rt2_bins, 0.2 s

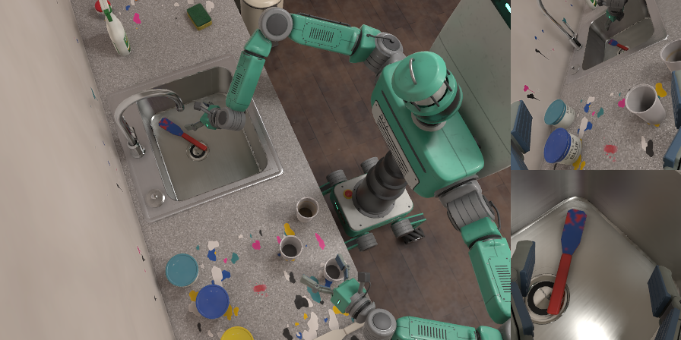R 651 -418 909, 45 -60 -66, -80 -59 -1, 100. L 497 278 1187, 30 -91 -28, -89 -17 -42, 116. Base. Camera 733 409 2503, -12 -32 -94, -93 36 0

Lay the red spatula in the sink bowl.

0 114 127 158 127 128 128 0 128 128 128 128 128 128 0 128 128 128
